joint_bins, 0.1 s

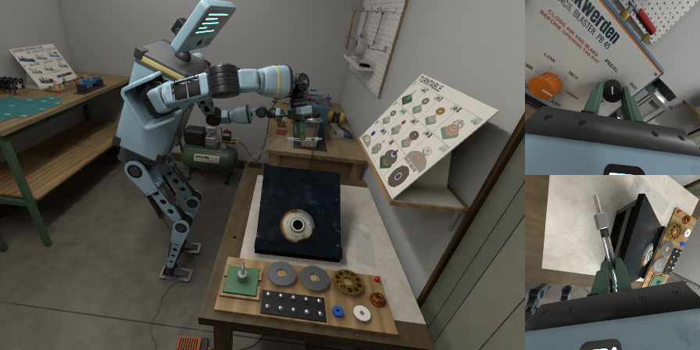R joints 139 28 -117 74 98 -84 13, 629 -261 322, 20 -24 -95, 44 -85 30, 12. L joints 36 27 -1 92 36 -15 22, 664 399 193, 100 -6 0, -5 -86 50, 32. Torso joints 442. Base. Camera 472 -1318 756, 1 86 -51, 100 3 8

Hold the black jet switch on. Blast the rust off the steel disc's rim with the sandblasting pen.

126 134 126 128 122 132 110 16 128 128 128 128 128 129 128 51 128 128 128 128
